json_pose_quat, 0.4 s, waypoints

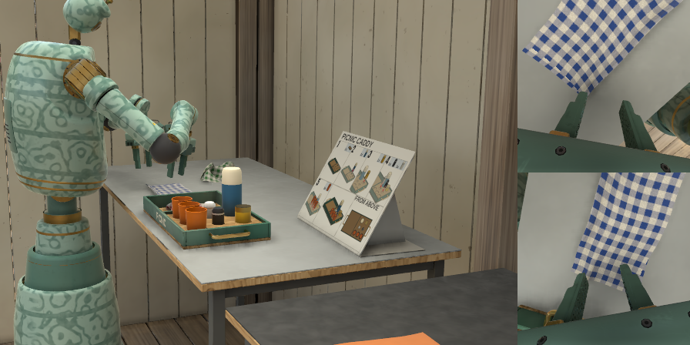R 372 -90 91, -11 18 -98, 86 51 0, 43. L 306 113 89, 5 -10 -99, -86 -51 1, 44. Base. Camera -256 -2447 556, 36 91 -19, 93 -37 0
{"right": {"position": [0.372, -0.090, 0.091], "rotation": [0.092, -0.491, -0.865, -0.053], "gripper": 0.043}, "left": {"position": [0.306, 0.113, 0.089], "rotation": [0.030, 0.866, -0.496, 0.047], "gripper": 0.044}, "base": [0.000, 0.000, 0.000]}

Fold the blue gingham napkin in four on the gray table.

{"right": {"position": [0.412, -0.054, 0.085], "rotation": [0.101, -0.267, -0.958, -0.029], "gripper": 0.046}, "left": {"position": [0.312, 0.077, 0.081], "rotation": [0.020, 0.960, -0.271, 0.074], "gripper": 0.047}}
